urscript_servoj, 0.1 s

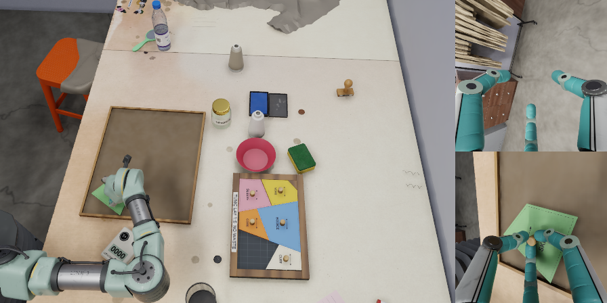R joints 52 97 -56 122 -88 68 -56, 366 -377 781, 28 46 -85, -45 -72 -53, 12, tips 0 -13 146, 13 7 146, -13 6 146. L joints 61 0 48 138 -8 -128 69, 343 568 889, 28 74 -61, 70 -59 -40, 73, tips 0 45 146, 39 -22 146, -39 -22 146. Torso joints 159. Base. Camera -195 -795 1987, 52 4 -85, 7 -100 -1
servoj([0.9146, 1.6854, -0.9838, 2.1373, -1.5383, 1.1822, -0.9797]) # right
rq_move(234) # right
set_thumb([0.000, -0.013, 0.146]) # right
set_index([0.013, 0.007, 0.146]) # right
set_middle([-0.013, 0.006, 0.146]) # right
servoj([1.0601, -0.0020, 0.8426, 2.4045, -0.1469, -2.2276, 1.2117]) # left
rq_move(124) # left
set_thumb([0.000, 0.045, 0.146]) # left
set_index([0.039, -0.022, 0.146]) # left
set_middle([-0.039, -0.022, 0.146]) # left
set_torso([0.159])
set_base([0.000, 0.000, 0.0000])

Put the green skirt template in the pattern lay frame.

servoj([0.9285, 1.6902, -0.9585, 2.1353, -1.5335, 1.2205, -0.9815]) # right
rq_move(255) # right
set_thumb([0.000, -0.007, 0.143]) # right
set_index([0.004, 0.002, 0.141]) # right
set_middle([-0.004, 0.002, 0.141]) # right
set_base([0.000, 0.000, -0.0001])
